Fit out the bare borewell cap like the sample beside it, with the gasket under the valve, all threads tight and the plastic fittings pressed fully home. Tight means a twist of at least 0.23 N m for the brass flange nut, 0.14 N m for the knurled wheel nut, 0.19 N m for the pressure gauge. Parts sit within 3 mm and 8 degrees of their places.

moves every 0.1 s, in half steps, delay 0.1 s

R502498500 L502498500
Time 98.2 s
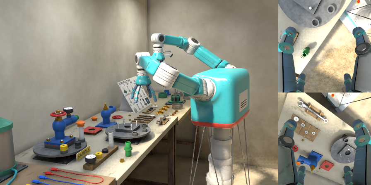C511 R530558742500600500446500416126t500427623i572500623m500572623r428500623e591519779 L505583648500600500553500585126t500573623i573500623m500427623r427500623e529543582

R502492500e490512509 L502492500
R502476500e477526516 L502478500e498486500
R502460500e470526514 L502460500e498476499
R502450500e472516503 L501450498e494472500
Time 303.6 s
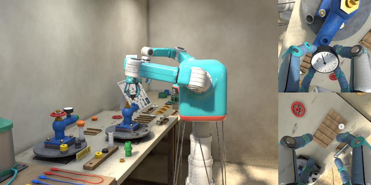C511 R507581787486599502585513449065t500461623i538500623m500540624r461500623e576535824 L488590709500600501442501419045t500529622i529500622m500471622r470500622e494540637

L505506472i473502487m499529486r529502486
L504508474i473502487m499529486r529502486
L502508485i473502487m499529486r529502486
L502506493i473502487m499529486r529502486
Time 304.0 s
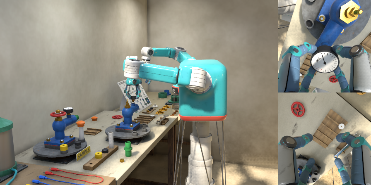C511 R507581787486599502585513449065t500461623i538500623m500540624r461500623e576535824 L489592704500600501442501419045t500529622i529500622m500471622r470500622e493540632

L501506498i473502487m499529486r529502486
L502506500i473502487m499529486r529502486
L502506500i473502487m499529486r529502486
L502502500i473502487m499529486r529502486
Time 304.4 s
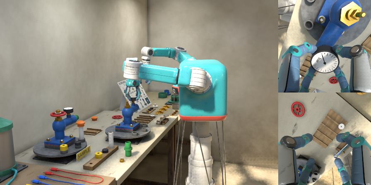C511 R507581787486599502585513449065t500461623i538500623m500540624r461500623e576535824 L489595704500600501442501419045t500529622i529500622m500471622r470500622e493542631

Li473502487m498529486r529502486
Li473502487m498529486r530502486
Li473502487m498529486r530502486
L500498498500508500500i473502487m498529486r530502486
L500498498500548500500i473502487m498529486r530502486
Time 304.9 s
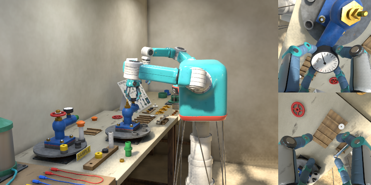C511 R507581787486599502585513449065t500461623i538500623m500540624r461500623e576535824 L489595704500600501441501419045t500529622i529500622m500471622r470500622e493542632

L500496500500590500500i473502487m498529486r529502486
L500496500502610500500i473502487m498529486r529502486
L500498500502612500500i473502487m498529486r529502486
L500498500500614500500i473502487m498529486r529502486
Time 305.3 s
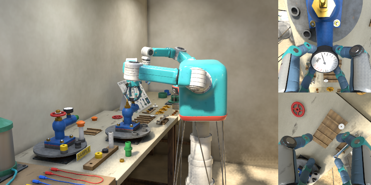C511 R507581787486599502585513449065t500461623i538500623m500540624r461500623e576535824 L489595704501600501404501471045t500529622i529500622m500471622r470500622e493543632

L500496500500614500500i473502487m498529486r529502486
L500496500502614500500i473502487m498529486r529502486
L500498500502614500500i473502487m498529486r530502486
L500496500500614500500i473502487m498529486r530502486
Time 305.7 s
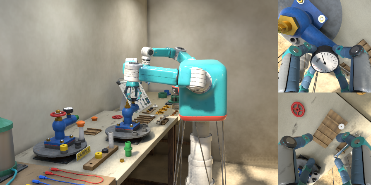C511 R507581787486599502585513449065t500461623i538500623m500540624r461500623e576535824 L489595704502600500415501552045t500529622i528500622m500471622r470500622e492544632

L500496500500614500500i473502487m498529486r530502485
L500498500500614498500i473502487m498529486r530502485
L502496500500612498500i473502487m498529486r530502485
L502496500500612500500i473502487m498529486r530502485
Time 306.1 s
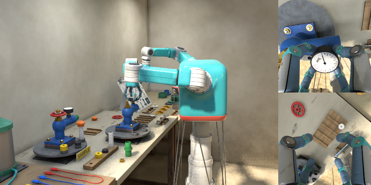C511 R507581787486599502585513449065t500461623i538500623m500540624r461500623e576535824 L489595704501600498482502598045t500529622i528500622m500471622r470500622e493545633

L502498500500614500500i473502487m498529486r530502485
L502496500500614500500i473502487m498529486r530502485
L502496500500614498500i473502488m498529486r530502486
L502498500500614498500i473502488m498529486r530502486
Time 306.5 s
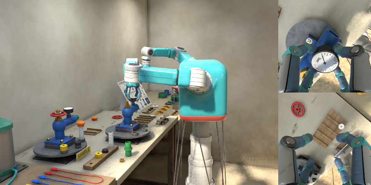C511 R507581787486599502585513449065t500461623i538500623m500540624r461500623e576535824 L489595704500600498561502579045t500529622i528500622m500471622r470500622e493546633

L502498500500614500500i473502487m498529486r530502485
L502496500500614500500i473502487m498529486r530502485
L502496500500614500500i473502487m498529486r530502485
L502496500500614500500i473503488m498529486r530502486
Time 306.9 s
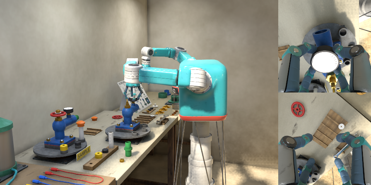C511 R507581787486599502585513449065t500461623i538500623m500540624r461500623e576535824 L489595704499600499600501507045t500529622i528500622m500471622r470500622e493547633

L501496498500614500500i473503488m498529486r530502486
L501496498500614500500i473503487m498529486r530502485
L501498498500614500500i473503487m498529486r530502485
L501498498500612500500i473503487m498529486r529503485
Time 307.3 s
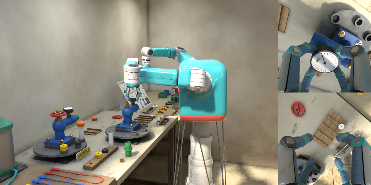C511 R507581787486599502585513449065t500461623i538500623m500540624r461500623e576535824 L489595704499600500572501430045t500529622i529500622m500471622r470500622e492547632

L501496498500606502500i473503487m498529486r529503485
L501496498500568502500i473503487m498529486r530503485
Li473503487m498529486r529503485
L502496500498504500500i473503487m498529486r530503485
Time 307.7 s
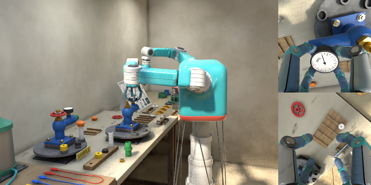C511 R507581787486599502585513449065t500461623i538500623m500540624r461500623e576535824 L489595704499600501519501402045t500529622i529500622m500471622r470500622e492548632

Li473503487m498529486r530503485
Li473503487m497529486r530503485
Lt500484494i479502492m498522491r523502490
Lt500495498i492501498m499508498r508501498
L500494498500498500500t500501500i501500500m500499500r499500500
Lt500502500i502500500m500498500r498500500
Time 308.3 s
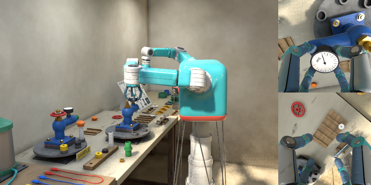C511 R507581787486599502585513449065t500461623i538500623m500540624r461500623e576535824 L489595704499600500518500402046t500530622i529500622m500470623r469500623e492548632

L500496498500492502500t500503500i503500500m500497500r497500500
L502496500500454502500
L502498501500414500500
L502498501500394500500e499502504
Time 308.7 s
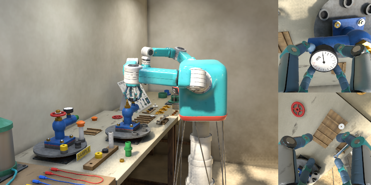C511 R507581787486599502585513449065t500461623i538500623m500540624r461500623e576535824 L489595704499600500549501413053t500533622i533500623m500467623r467500623e492547632

L502498500500390500500i501500500m500499500r499500500
L502498500500388500500t500502500i502500500r499500500
L502498500500388500500m500498500r498500500
L502498501500388500500
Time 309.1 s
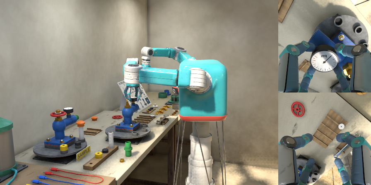C511 R507581787486599502585513449065t500461623i538500623m500540624r461500623e576535824 L489595704499600499594501467055t500534622i534500623m500466623r466500623e492547633

L502498500500388502500t500501500i501500500
L502496500500388502500t500501501
L500496500500388500500
L500498500500390500500i501500501e499506504
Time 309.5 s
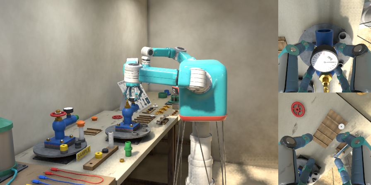C511 R507581787486599502585513449065t500461623i538500623m500540624r461500623e576535824 L489595704499600498588502548057t500535623i535500623m500465623r465500623e493546633

L502498500500390500500
L502498500500388500500
L502498500500388500500
L500496500500388500500
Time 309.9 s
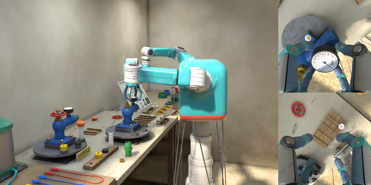C511 R507581787486599502585513449065t500461623i538500623m500540624r461500623e576535824 L489595704501600498525502597058t500536623i536500624m500465623r465500623e493547633

L500496500500388500500
L502498500500390500500
L502498500498390500500
L502496500498388500500
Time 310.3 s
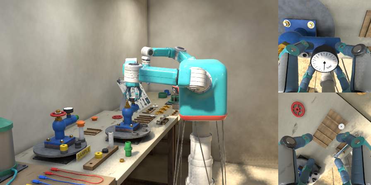C511 R507581787486599502585513449065t500461623i538500623m500540624r461500623e576535824 L489595704502600499446502584058t500536623i536500624m500465623r465500623e493546633

L502496500500388502500
L501498498500388502500
L501498498500388500500
L502498500500388500500
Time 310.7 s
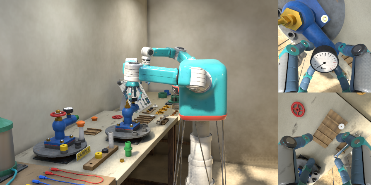C511 R507581787486599502585513449065t500461623i538500623m500540624r461500623e576535824 L489595704501600500401501517058t500536623i536500624m500465623r465500623e492544632

L502496500500388500500
L502496500500390500500
L502498500500388500500
L502498500500388500500
